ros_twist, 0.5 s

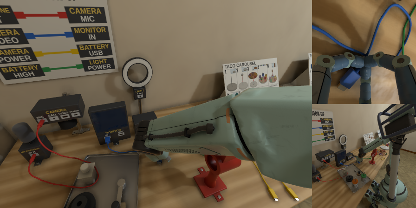R 427 55 7, 40 -28 -87, -15 -96 24, 0, tips 0 -6 135, 6 3 135, -5 6 134. Base. Camera 106 182 487, 78 -26 -56, -32 -95 0

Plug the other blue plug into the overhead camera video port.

twist: {linear: {x: 0.000, y: 0.000, z: 0.001}, angular: {x: 0.00, y: 0.00, z: 0.00}}
gripper: {position: 0.000}
thumb: {thumb_x: 0.000, thumb_y: -0.020, thumb_z: 0.006}
index: {index_x: 0.022, index_y: 0.012, index_z: 0.010}
middle: {middle_x: -0.020, middle_y: 0.012, middle_z: 0.010}
cmd_vel: {linear: {x: 0.000, y: 0.000}, angular: {z: 0.000}}
